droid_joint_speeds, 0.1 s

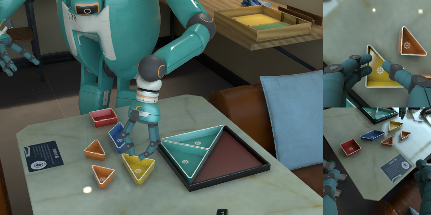R joints 42 37 -23 103 85 -81 35, 438 -52 939, 0 73 -68, 97 16 17, 126, tips 0 -75 146, 12 74 147, -12 74 147. L joints 42 54 -31 70 -117 68 -77, 567 414 788, 31 -7 -95, 0 -100 8, 17, tips 0 17 145, 12 -17 146, -12 -16 146. Torso joints 486. Base. Camera 1499 909 1441, -82 -37 -44, -40 92 -3

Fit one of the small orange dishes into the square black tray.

[0.01, 0.00, 0.01, 0.01, 0.00, 0.00, 0.00, 0.00, 0.000, 0.000, 0.000, 0.000, 0.000, 0.000, 0.000, 0.000, 0.000, 0.37, -0.59, -0.05, -0.53, -0.52, 0.07, 0.06, 0.87, 0.000, 0.000, 0.000, 0.000, 0.000, 0.000, 0.000, 0.000, 0.000, -0.002, 0.000, 0.000, 0.00]
